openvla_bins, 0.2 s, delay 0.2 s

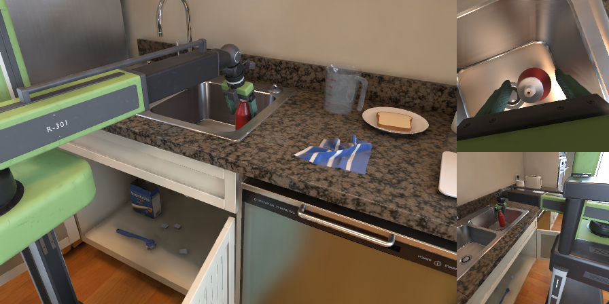R 58 -146 1329, 21 67 71, 79 31 -52, 89. Camera 1417, 0 -86 -51

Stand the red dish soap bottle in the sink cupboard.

128 128 127 126 128 128 157
